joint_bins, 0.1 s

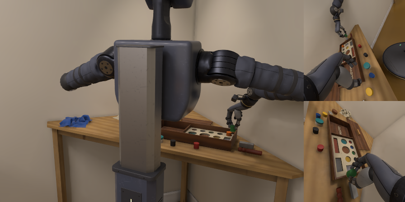R joints 61 68 -81 116 74 -41 -3, 463 -218 120, 0 1 -100, 64 77 1, 19, tips 15 27 124, 24 62 125, 6 61 125, -10 43 56, -22 42 51. L joints 22 67 -25 129 93 -71 -35, 367 215 193, 0 0 -100, -18 98 0, 46, tips 15 -16 124, 23 -77 126, 6 -77 125, -10 -40 66, -21 -39 60. Torso joints 748. Base. Camera -849 -402 550, 87 42 -24, 44 -90 1

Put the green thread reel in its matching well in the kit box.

130 119 129 121 133 125 123 11 128 128 128 128 128 128 128 128 128 128 128 128 128 128 128 128 128 128 128 128 128 128 121 128 128 128 128 128 128 128 128 128 128 128 128 128 128 128 128 128 128 128
